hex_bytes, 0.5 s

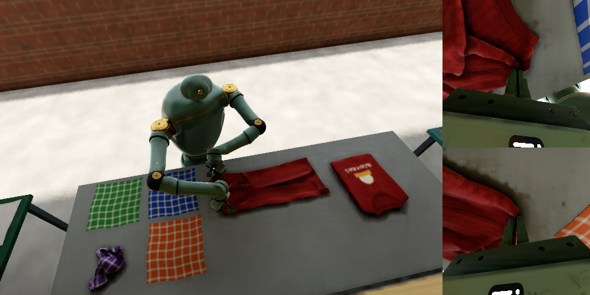R -48 1125 472, -1 100 0, -60 -1 -80, 5. L -73 1123 679, 0 100 0, -81 0 58, 2. Base. Camera 1955, -3 78 62, 100 4 0

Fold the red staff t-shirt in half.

8397FE6727F18138C8F107B78266707FE80072FFFF800800800
